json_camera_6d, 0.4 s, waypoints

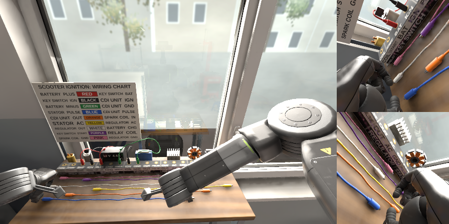R 85 308 518, 41 81 41, 2 -46 89, 9, tips 17 30 106, 18 65 108, 6 44 74, -10 40 66, -22 39 60. L -478 307 513, -42 82 38, 8 45 -89, 10, tips 17 -29 107, 17 -65 108, 6 -44 74, -10 -40 66, -22 -39 59. Base. Camera 548, 0 -90 -43
{"right": {"position": [0.085, 0.308, 0.518], "rotation": [-0.912, 0.359, 0.200, 0.015, -0.456, 0.890], "gripper": 0.009, "thumb": [0.017, 0.030, 0.106], "index": [0.018, 0.065, 0.108], "middle": [0.006, 0.044, 0.074], "ring": [-0.010, 0.040, 0.066], "little": [-0.022, 0.039, 0.060]}, "left": {"position": [-0.478, 0.307, 0.513], "rotation": [0.904, 0.343, 0.255, 0.078, 0.453, -0.888], "gripper": 0.010, "thumb": [0.017, -0.029, 0.107], "index": [0.017, -0.065, 0.108], "middle": [0.006, -0.044, 0.074], "ring": [-0.010, -0.040, 0.066], "little": [-0.022, -0.039, 0.059]}, "base": [0.000, 0.000, 0.000]}

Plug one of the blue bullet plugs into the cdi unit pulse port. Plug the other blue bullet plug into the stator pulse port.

{"right": {"position": [0.080, 0.317, 0.519], "rotation": [-0.901, 0.399, 0.172, -0.035, -0.462, 0.886], "gripper": 0.009, "thumb": [0.017, 0.030, 0.106], "index": [0.017, 0.065, 0.108], "middle": [0.006, 0.044, 0.074], "ring": [-0.010, 0.040, 0.066], "little": [-0.021, 0.039, 0.059]}, "left": {"position": [-0.484, 0.316, 0.517], "rotation": [0.896, 0.380, 0.231, 0.034, 0.458, -0.888], "gripper": 0.010, "thumb": [0.017, -0.029, 0.107], "index": [0.017, -0.065, 0.108], "middle": [0.006, -0.044, 0.074], "ring": [-0.010, -0.040, 0.066], "little": [-0.021, -0.039, 0.059]}, "base": [0.000, 0.000, 0.000]}
